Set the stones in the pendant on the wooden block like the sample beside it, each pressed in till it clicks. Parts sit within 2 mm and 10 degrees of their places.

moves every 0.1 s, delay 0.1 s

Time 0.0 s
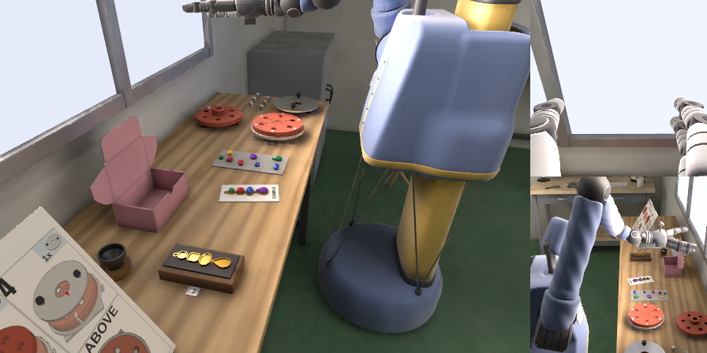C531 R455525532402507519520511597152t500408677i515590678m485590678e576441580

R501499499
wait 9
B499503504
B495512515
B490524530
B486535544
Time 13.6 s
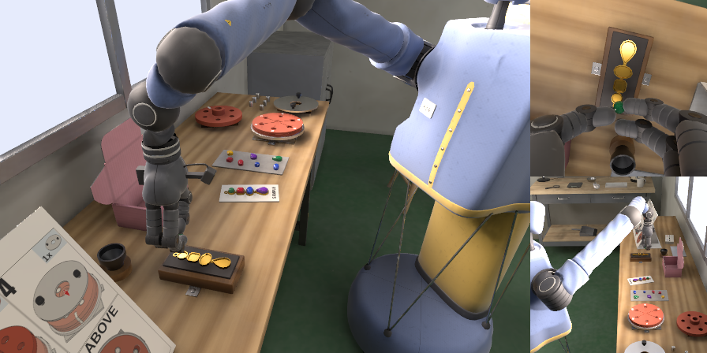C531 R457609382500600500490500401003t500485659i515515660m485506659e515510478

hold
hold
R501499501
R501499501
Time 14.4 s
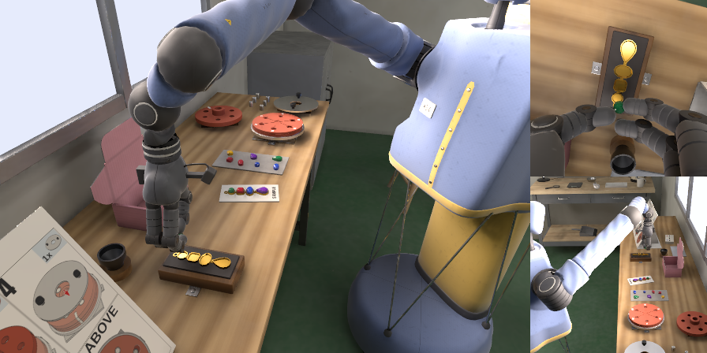C531 R457609382499600500490500401003t500485659i515515660m485506659e514511478

R499521502
R500521502500501500500
R501517501
R501509500
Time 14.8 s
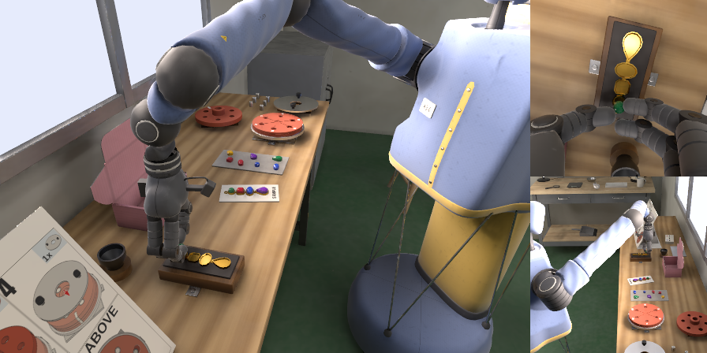C531 R456619383500600500489500401003t500485659i515515660m485506659e511516479

R501503500
hold
hold
R501499500
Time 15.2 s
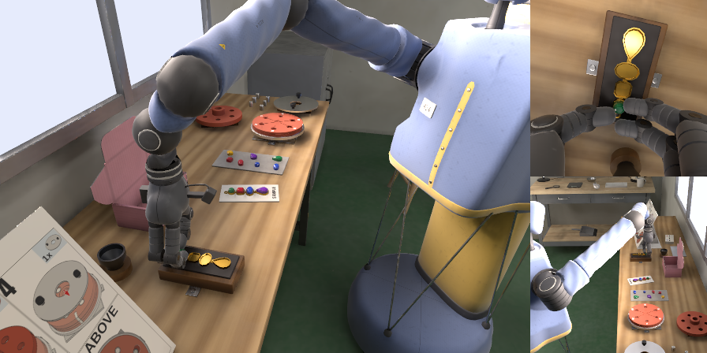C531 R456620383500600500489500401003t500485659i515515660m485506659e511516479

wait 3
Rt500501499i500497498
Rt500501500i500499500
Rt500499500i500501500m500501500
Rt500497500i500503500m500503500
Rt500495500i500504500m500505500
Rt500494500i500506500m500509500
Rt500497500i500502500m500510501
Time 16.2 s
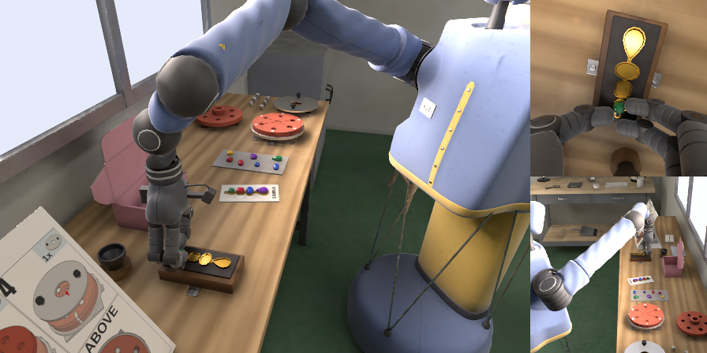C531 R456620383500600500489500401010t500481659i515518660m485509659e511516479

Rm500508501
hold
hold
R501497500
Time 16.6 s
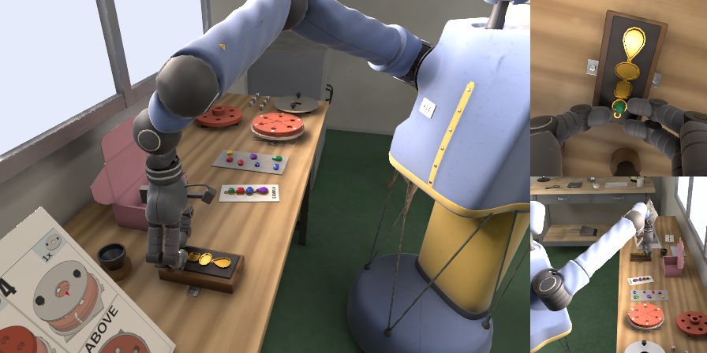C531 R456620383500600500489500401018t500479659i515520660m485518660e511516479

R502494499
R502491498
R503491497
R503493494
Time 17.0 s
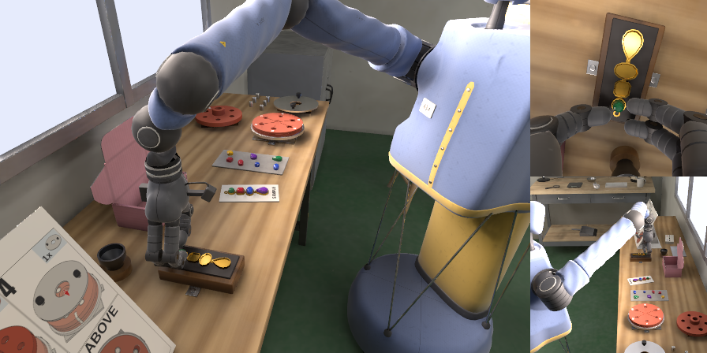C531 R456618382499600500489500401018t500479659i515520660m485519660e512515479

R505496490
R506499488
R504501491501500500500
R502504495
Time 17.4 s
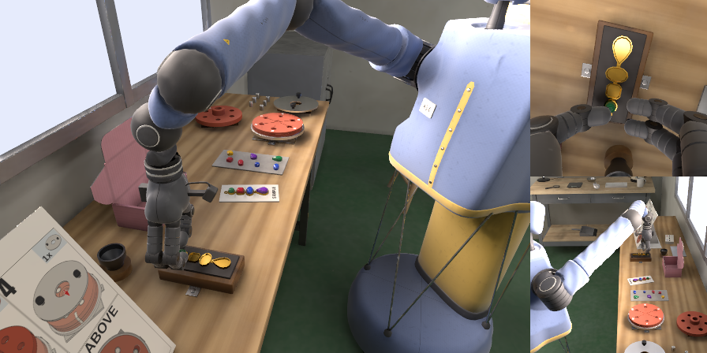C531 R458617378500600500489500401018t500479659i515520660m485519660e515516474

R501508498
R501511501
R502515501t500500501
R501517499t500499503
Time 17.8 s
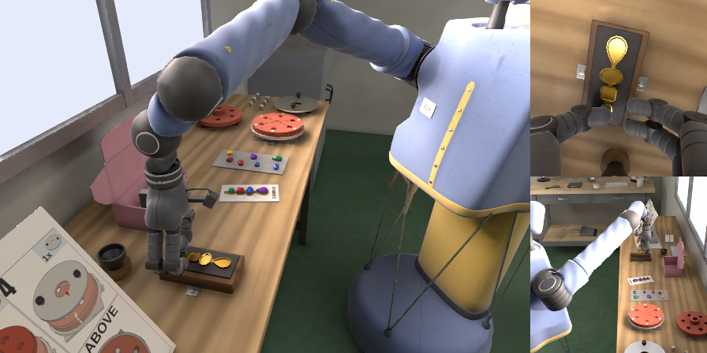C531 R458619378500600501489501401016t500481655i515520660m485519660e515518473

R501515498t500497505
Rt500497507
Rt500496508
Rt500496509
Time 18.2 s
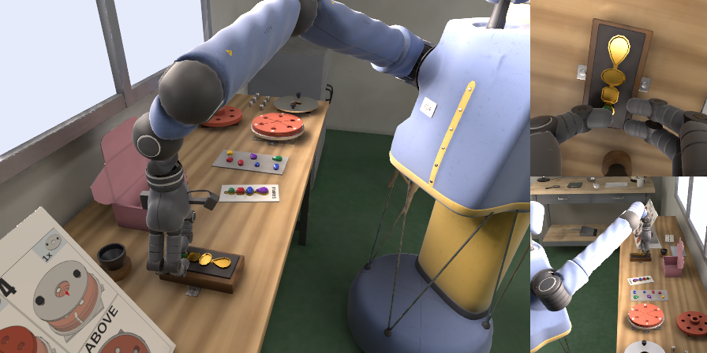C531 R458620378500600501488501401015t500481653i515520660m485519660e515519471

R501509498t500494509i500501500m500502500
R501501498t500494510
R501490501t500493510
R501476510498500501500t500493509e495481521
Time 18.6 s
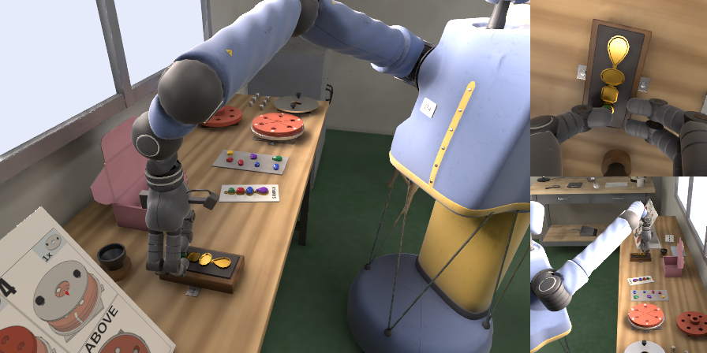C531 R458618377500600502489502401018t500480658i515520660m485520660e516518471

R501466521496500503500e490468539
R502465529494501506500t500501497e485464557
R504472532493502509500t500504494e481471565
R504478532491504511500e481477569
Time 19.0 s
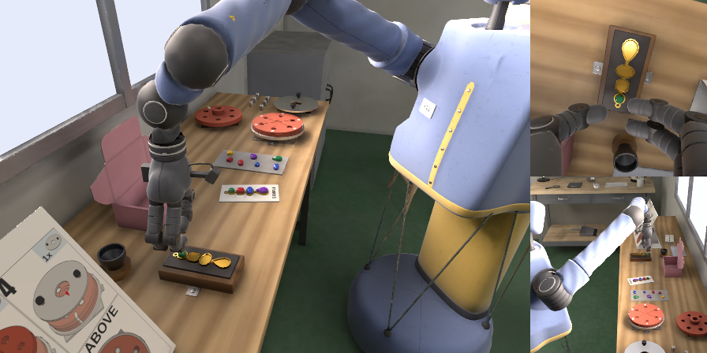C531 R458606386493600496488495401023t500475663i515520660m485521660e510503494

R504481532490505512500
R505482534489505513500
R507482539488506515500
R509482544487507517500e495487573
